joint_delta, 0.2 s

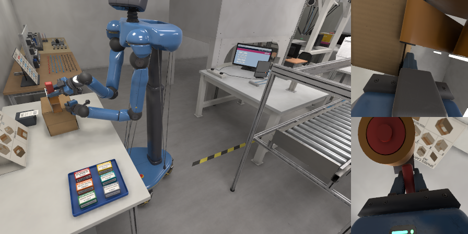R joints -46 23 114 -55 -88 -3, 570 33 369, 90 -25 -36, -2 79 -61, 26. L joints -20 1 101 69 -51 23, 503 -114 204, 37 -92 -14, 5 -13 99, 0. Torso joints 682. Base. Camera 474 1246 870, -46 -71 -53, -86 51 6

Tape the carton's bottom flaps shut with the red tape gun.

R508489504503509497474 L501501494494497502500 B500500500
